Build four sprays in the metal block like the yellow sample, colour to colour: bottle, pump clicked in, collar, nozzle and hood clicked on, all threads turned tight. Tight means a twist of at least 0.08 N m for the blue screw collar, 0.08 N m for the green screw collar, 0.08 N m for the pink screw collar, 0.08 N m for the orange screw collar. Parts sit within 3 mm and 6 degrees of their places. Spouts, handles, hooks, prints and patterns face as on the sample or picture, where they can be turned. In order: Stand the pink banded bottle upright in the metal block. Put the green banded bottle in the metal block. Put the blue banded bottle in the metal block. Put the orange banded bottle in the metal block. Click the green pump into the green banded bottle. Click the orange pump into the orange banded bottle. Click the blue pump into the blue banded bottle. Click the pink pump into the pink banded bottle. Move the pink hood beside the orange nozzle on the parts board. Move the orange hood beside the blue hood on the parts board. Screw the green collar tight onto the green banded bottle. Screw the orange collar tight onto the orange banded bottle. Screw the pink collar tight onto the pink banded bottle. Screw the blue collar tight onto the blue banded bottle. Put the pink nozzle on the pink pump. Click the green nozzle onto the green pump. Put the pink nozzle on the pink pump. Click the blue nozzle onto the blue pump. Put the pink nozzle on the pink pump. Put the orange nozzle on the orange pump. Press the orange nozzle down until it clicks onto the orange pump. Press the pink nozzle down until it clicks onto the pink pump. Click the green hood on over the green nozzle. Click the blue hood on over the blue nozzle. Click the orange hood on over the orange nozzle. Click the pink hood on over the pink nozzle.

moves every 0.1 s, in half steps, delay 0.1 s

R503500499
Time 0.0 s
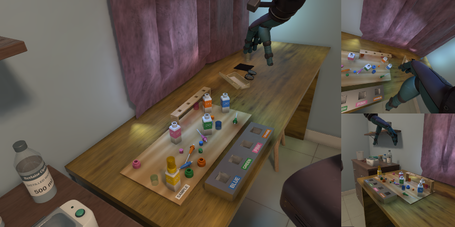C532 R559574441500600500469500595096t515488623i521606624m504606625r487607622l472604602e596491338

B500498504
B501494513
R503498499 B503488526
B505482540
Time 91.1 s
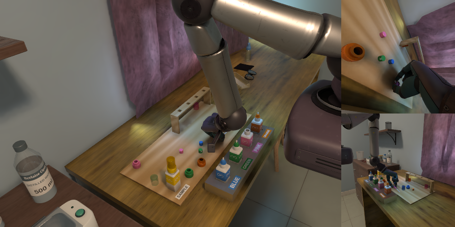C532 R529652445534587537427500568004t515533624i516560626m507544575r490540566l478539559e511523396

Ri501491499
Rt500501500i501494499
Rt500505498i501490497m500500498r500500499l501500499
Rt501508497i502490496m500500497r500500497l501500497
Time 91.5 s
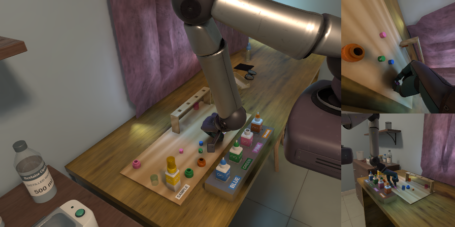C532 R529652445534587537427500568001t515534625i516557627m507544575r490540566l478539559e511523396

Rt501506498i501495498
R504500501500502500500i500498498m500500497r500500497
Ri500498499m500500497r500500497l500501498
R504498501499500502500m500500497r500501498
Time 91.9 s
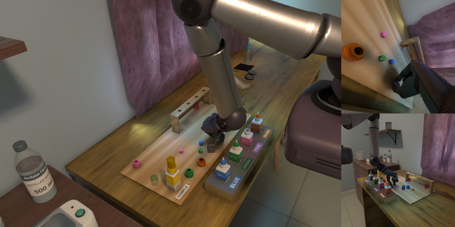C532 R529653445534587537427500568002t515532625i516553626m507544571r490540563l479539557e511523396

R506492500494498504500r500501498
R512482498490494509500t502507498i501495498l500500499
R522458494475486520500i501495498m500500499
R532436489462480530500
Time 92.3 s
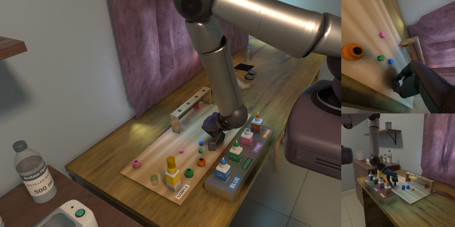C532 R530652444532588535427500568001t515534624i516556626m507544569r490541561l479540555e513521399

R539422488453476537500t500505499
R541422484451476537500
R539424483450476534500t500506498
R536426484451476532500t501508498i501493498m500500499r500501499e686412584
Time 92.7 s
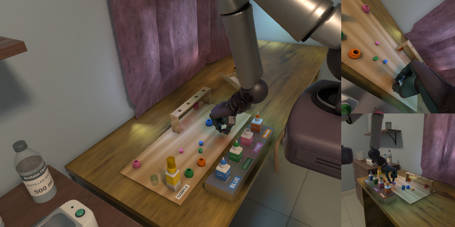C532 R534641442512598516419501558001t516534624i516556626m507544568r490541560l478540555e532504421

R537428489452476528500m500500498l500501499e681426559
R536432491453478527500t501508498i501492498r499501498l500501498e665442535
R535434492454478523500m500500498e627456516
R536434491451476521500r500500498e574472499
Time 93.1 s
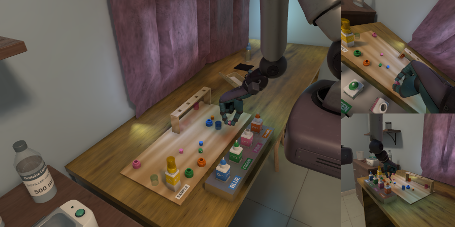C532 R539629438494599488411500546000t516535624i516556626m507544566r490542559l478541554e562491432

R537428489444474521500e534486496
R541426484438472521500e517502507
R546430482428470519500
R549442481422466518500
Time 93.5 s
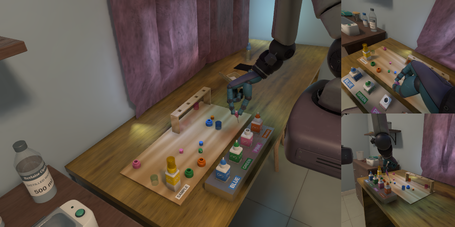C532 R544617435484589458406499533000t516535624i516556626m507544565r490542558l478541553e572487432

R543464483428470513500
R533486487442476509500
R518500492465486506500
Rt500506498i501493497m500500499
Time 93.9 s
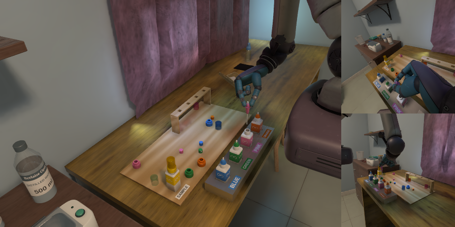C532 R551608431488564424401501516000t516535624i516556626m507544565r490542558l478541552e573495441

Rt500504499i501495498m500500501r500500501
Rl501499501
Rt500505499m500500502r500500502l501499502
Rm500500502
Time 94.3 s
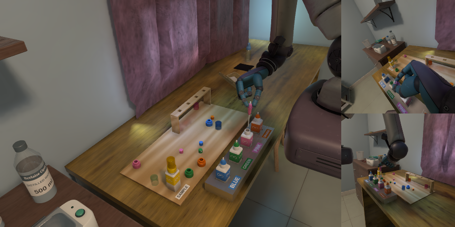C532 R552608430489558419401500513001t515534624i516556626m507544566r490542558l478541553e573499445

hold
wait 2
R501498496
R500498494
hold
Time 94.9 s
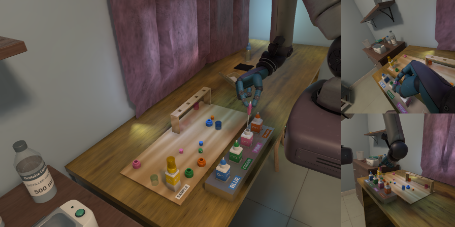C532 R552608430489558419401500513001t515534624i516556626m507544568r490542560l479540554e573499445

hold
hold
hold
R500500500499500497500
R500502500497500497500
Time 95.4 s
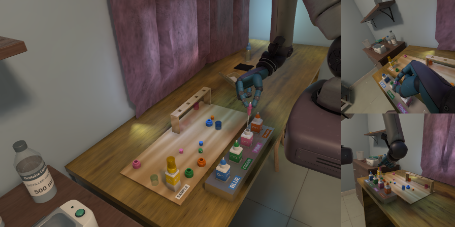C532 R552608430489558419401500513001t515534624i516556626m507544568r490542560l479540554e572499444

R499508502494500493500
R499518502492500493500
R500536500
R501552498
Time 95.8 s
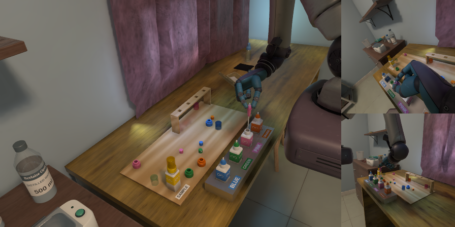C532 R552610430491555417401504513001t515534624i516556626m507544568r490542560l479540554e571500445

R501564498
R503568499
R503570499e502560538
R501566498e504558534
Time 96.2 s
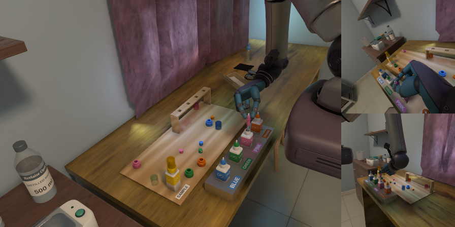C532 R552621430492555417401505513001t515534624i516556626m507544568r490542560l479540554e570509451

R501554498
R501540498
R501522498
R501510498
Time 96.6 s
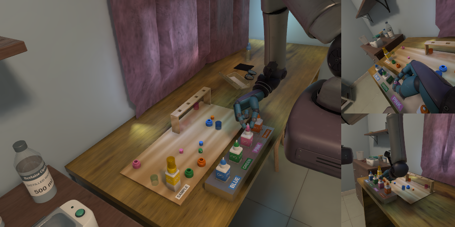C532 R552630431492555417401505513001t515534624i516556626m507544568r490542560l479540554e570518456

hold
hold
hold
R501502498t501507498i501494498
R501504498i501493498m500500499
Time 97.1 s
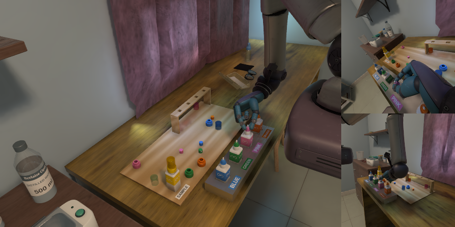C532 R552631431492555417401505513001t515534624i516556626m507544568r490542560l479540554e570519457

R501510498t501508497r500500499l500501499
R501514498t501509497i501493498m500500498
R501516498t500510497i501491497m500500498r499501498l500501498
R503516499t499511497i502490497m500500497r499501498
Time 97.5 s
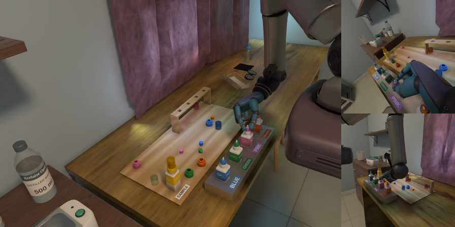C532 R551632430492555417401505513000t517535624i516556626m507544567r490542559l479541554e570520457

Rt498513496i501489496r500501498l500501498
Rt499513496i502486495m500501498r500501498
R503504497t498514495i501484494
R503496497i502485494
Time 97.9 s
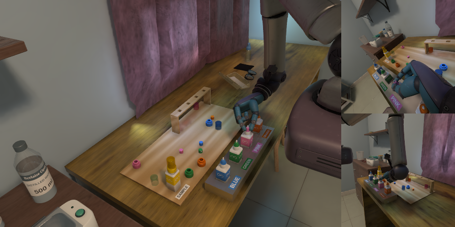C532 R551632431491554416401504513000t518534624i517555626m507544564r490543557l478542552e570521458

R503482497m500500499
R503474497t500515495
R501474498t501512496i502487495
R501482498t501508498i501491497
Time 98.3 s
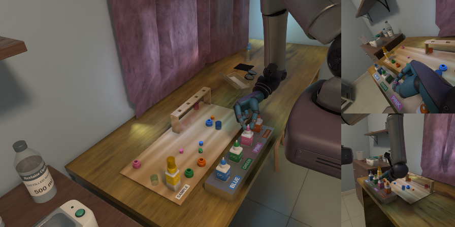C532 R552630431492555417401505513001t516534624i517555626m507545563r490543556l478542551e570519456

Rt501506499i500493498m500500501
Rm500500502r500499501l500499501
hold
Rt501507498i501492497
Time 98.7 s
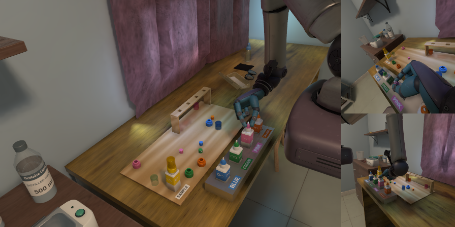C532 R552628431492555417401505513002t516533625i516555626m507545563r490543556l478542551e570517455

hold
hold
R501508498
R501514498
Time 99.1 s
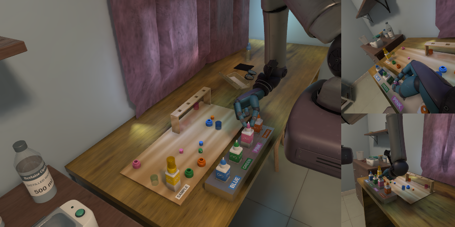C532 R552628431492555417401505513002t516533625i516555626m507545565r490542557l478541552e570517455

R501520498
R501520498
hold
Rt501506498i501494498
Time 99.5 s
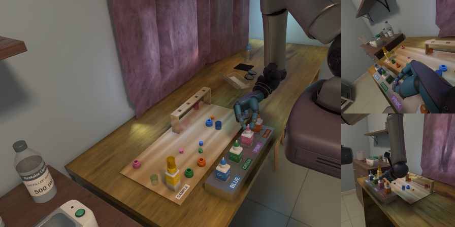C532 R552631430492555417401505513002t516533625i516555626m507545565r490542557l478541552e570519457

Rt500502500i500498500
Rt500499500i500501500
R501488498t500497500i500503500
R498474499502498501500t500495500i499505500
R482456508504494500500t500492500i499511499m500500502r500498503l501498502
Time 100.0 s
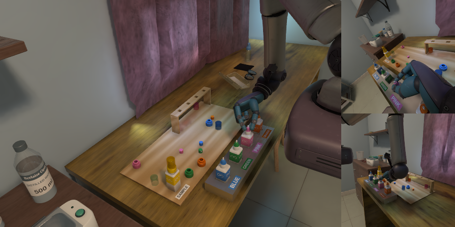C532 R552631431492555417401505513004t516532625i516556626m507545565r490542557l478541552e570520457

R459448522509486499500t499496500i499509500m500499506r500497504l501498503e477446465
R420458544515476500500t499500500i500506500m500499505r500499506l501498503
R388474561523464501500t499498500i500505500m499501504r500500505l500500505
R361488574526458504500i500505500m499500502l500501503
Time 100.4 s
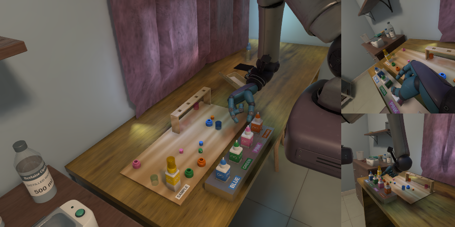C532 R546624434497559419400505507014t516526625i515566626m507544569r490540561l479539555e566512452

R352492579530454505500t500496500m500500502r500500502l500501503
R348494580529454509500m500500502r500500502l500500502e425534479
R351494579530454512500m500500502e431546484
R353496577529454514500e436562492
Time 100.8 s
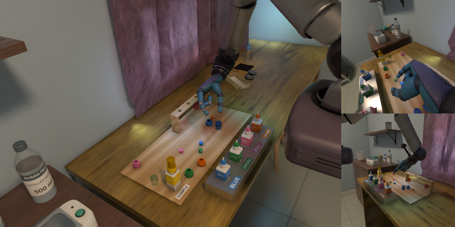C532 R522623448516571432402503481019t515523625i515571626m506544572r490540565l478540559e552514446

R361496574526456515500l501500500e439576495
R385496562521464513500m500499501e449574497
R417498547515474510500e465564501
R453498527510484506500i500499500m500499501e481542503
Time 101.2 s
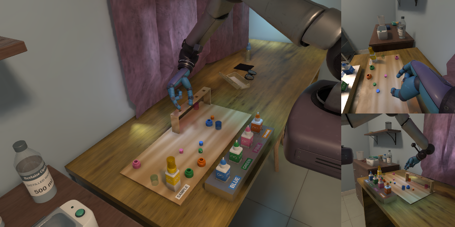C532 R498623462526582449410501456020t515523625i515571626m506544573r490540566l479539559e541525445

Rm500500501e492522503
hold
R500498500
hold
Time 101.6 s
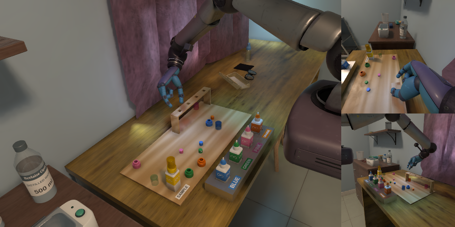C532 R492623466527585454413501450019t515523625i515570626m506543574r490540566l479539559e539530445

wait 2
B500499500
B501492500
B505480500
B509465500
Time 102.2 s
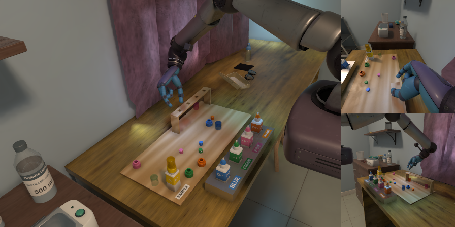C532 R493623466527585455413501450019t515523625i515570626m506544574r490540566l479539559e540530446

B512453499
B513445499
B514441499
B515442500
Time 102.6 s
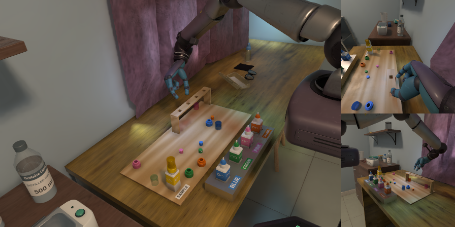C532 R500623485527585454413501450019t515523625i515570626m506544574r490540566l479539559e547530464

B514447500
B511456500
B508468499
B504482500
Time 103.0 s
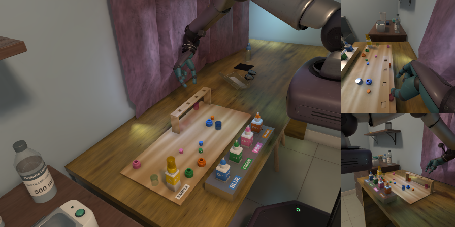C532 R509623507527585454413501450019t515523625i515570626m506544574r490540566l479539559e555530486

hold
hold
hold
hold
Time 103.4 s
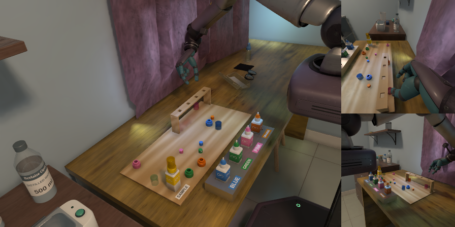C532 R510623511527585454413501450019t515523625i515570626m506544574r490540566l479539559e557530490

hold
hold
hold
hold
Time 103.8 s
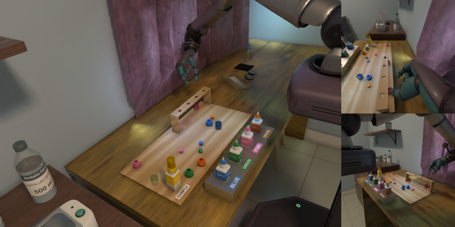C532 R510623511527585454413501450019t515523625i515570626m506544574r490540566l479539559e557530490

R500510496500490500500t500499500i500501500
R498526493500480500500
R497560490500474500500
R497588490499474502500
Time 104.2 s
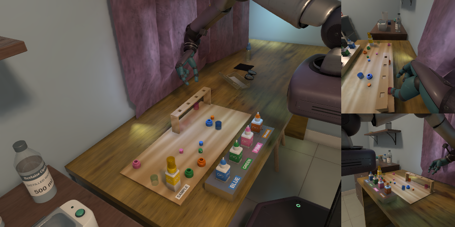C532 R510625511529585456416501446020t515522625i515571626m506544574r490540566l479539559e556533490

R500596494500480500500
R501584496
R501552498500496500500
hold
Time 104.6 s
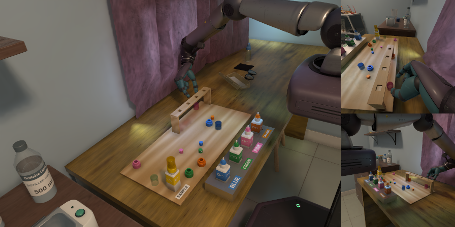C532 R510639510534585459423501436021t515522625i515571626m506544574r490540566l479539559e553548491

R501506498
hold
hold
R503502497
R505506493
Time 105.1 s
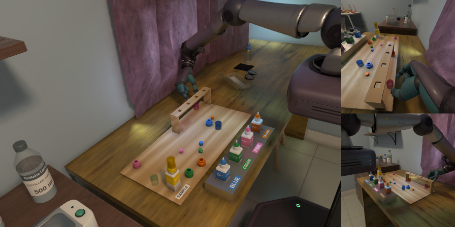C532 R510643510534585459423500436021t515522625i515571626m506544574r490540566l479539559e553552491

R509514488
R514522482
R516530481
R519530480e504500501
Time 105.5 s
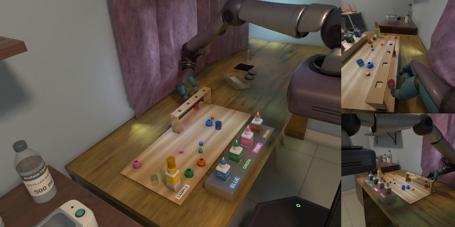C532 R511645508534585459423500436021t515522625i515571626m506544574r490540566l479539559e553551491

R515524484
R511514489500502500500t500506500i500494500
hold
Rt500506500i500494500
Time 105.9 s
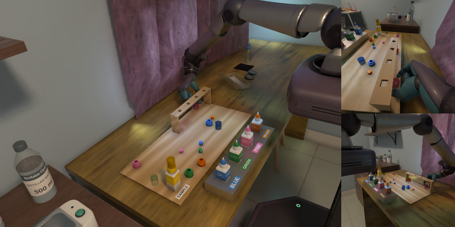C532 R513650505534585459423500436019t515523625i515571626m506544574r490540566l479539559e553551491

Rt500506500i500493500
Rt500505500i500493500
Rt500501499i500497499
Rt500506498i501493498m500500498r500500499l500500499
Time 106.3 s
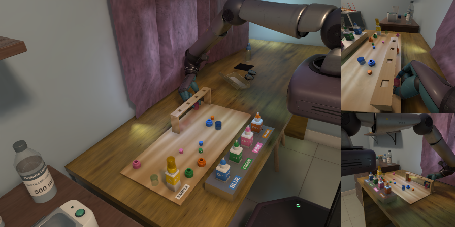C532 R513650505534585459423500437011t515529625i515564627m506544574r490540566l479539559e553551491

Rt500508497i501492497m500500497r500500497l500500497
Rt500510498i501492498
Rm500500497r500500497
Rt501508498m500500497r500500497l501501498
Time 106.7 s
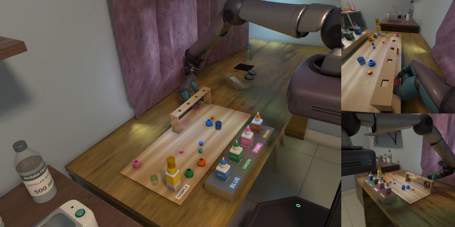C532 R513650505534585459423500437010t515529624i515563626m506544572r490540564l479539557e553551491

R497494503m500500497l501501498
R487484510m500500497r500500497l500501498
R482472512
R486464509m500500497r500501497l500500498
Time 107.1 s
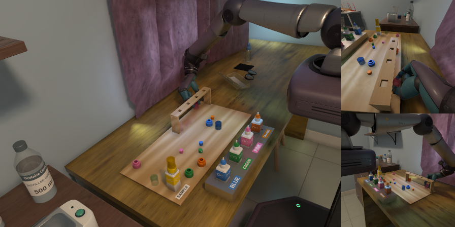C532 R513649506534585459423500436010t515529624i515563626m506544569r490540561l479540555e553551491

R491440505
R497408501499502502500
R510390496499512502500m500501498r499501499l500501499e513390490
R531394487500528500500e532364491
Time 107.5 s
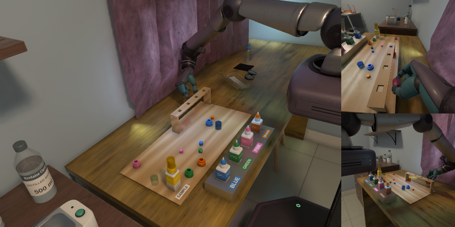C532 R510640507534585459423500437010t515529624i515563626m507544566r490541558l479540553e553546490

R559422476500548500500
R580456465500566500500
R597482457500580500500
R611500449498592499500
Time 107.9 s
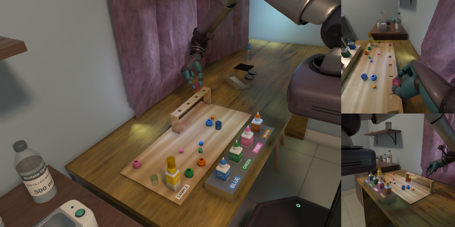C532 R517626504522585452410500457010t515529624i515564626m507545564r490542558l478541552e560522488

R622512441498602499500
R617544443498596499500e600450520
R600580449499580497500e586506545
R568600464499554497500
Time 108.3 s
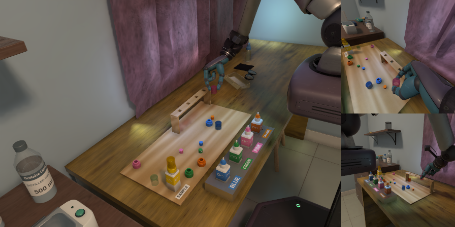C532 R535627495493585448401499512010t515529624i515564626m507545564r490542558l478541552e576505488

R536596480
R514568493
R503538497
R501514498502502501500
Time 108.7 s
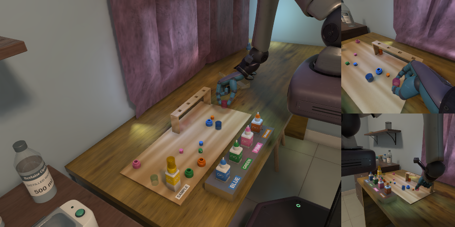C532 R543643491481585450406500535010t515529624i515563626m507545564r490542558l478541552e583515497

hold
hold
R501498498500500500500
hold
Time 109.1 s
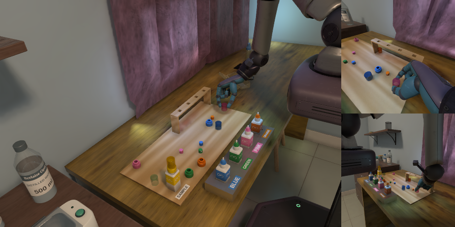C532 R543645491481585451407500536010t515529624i515563626m507545564r490542558l478541552e583516498

hold
R500502500
R500508500
R501518498
R501524498500498500500
R501524498
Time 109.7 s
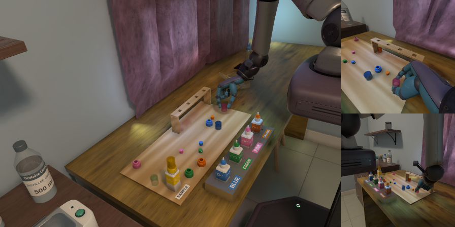C532 R543646491481585450407500536010t515529624i515563626m507545564r490542558l478541552e583518499

R501518498t501506499i501493498
Rt500502500i500498500
R503502499500498500500t500499500i500501500
Rt500497500i500504500
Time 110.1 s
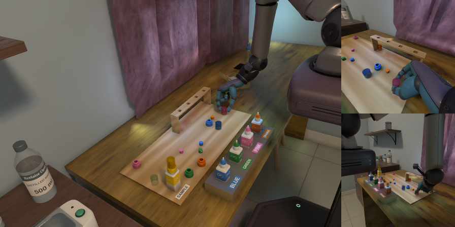C532 R543650491481585450406500535011t515528625i515563626m507545564r490542558l478541552e582521500

Rt500495500i500505500
Rt500493499i500508499m500500502r500500503l500499502
Rt500497500i500505500m500497505r500500504l501497503
Ri500502500m500498508r500499503l501498504
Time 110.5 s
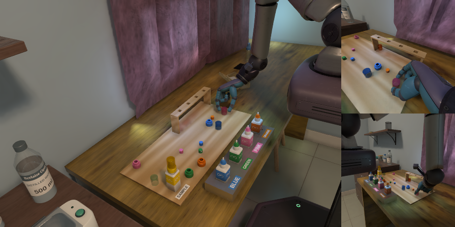C532 R543650491482585450406500534018t515524624i515569626m507545565r490542558l478541553e582521500

Rm500499507r500500502l500500502
R501494498r500500502l500500502
R501484498r500500502l501499502
R495456496500498500500m500501501r500500502l501499503
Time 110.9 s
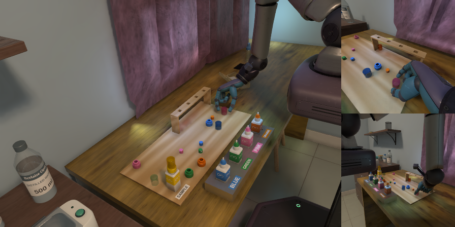C532 R543650491482585450406500534020t515523625i515571626m507543573r490541562l478540556e582521500

R487420495497496501500r500500502
R459400490495486502500r500500502
R419400481488472504500
R378424471481458503500r500499501
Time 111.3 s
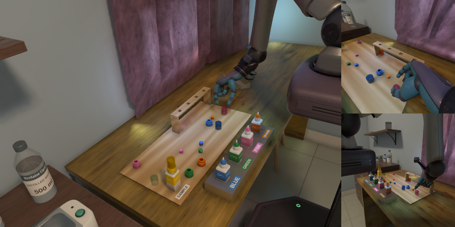C532 R541639490483584449405500532020t515523625i515571626m507544574r490541565l479539559e581512495

R351456464478450502500r500499501
R336482459476444501500
R330496456474444500500
R333500455473444498500
